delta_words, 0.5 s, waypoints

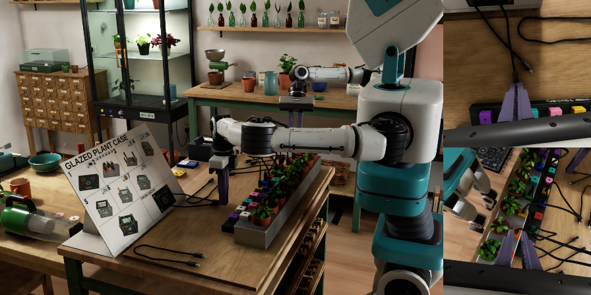R 257 565 1658, -11 88 -46, -97 0 23, 17. L -11 669 1376, -1 100 1, 33 -1 94, 4. Base. Camera 721, -1 33 94, 100 3 0

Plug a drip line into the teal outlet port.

R left 26 up 73 near 9 cw 1 open 40 L right 4 up 85 near 2 tipaway 4 cw 3 tipleft 4 close 4 B500500500
